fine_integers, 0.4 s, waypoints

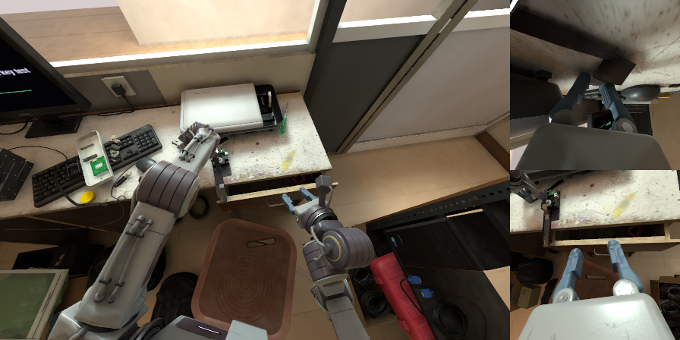R 388 -54 895, 63 44 -64, 57 -82 0, 36. L 525 371 768, 5 62 -78, -95 27 15, 14. Base. Camera 222 15 1327, 45 11 -89, 24 -97 0
38784,-5387,89476,-25103,-7868,-11845,3603,52481,37091,76794,-15215,21314,7028,1402,0,0,0

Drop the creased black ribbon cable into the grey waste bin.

38780,-5379,89472,-25250,-7886,-11752,3603,48600,39728,80885,-15236,21245,7059,0,3,-9,1
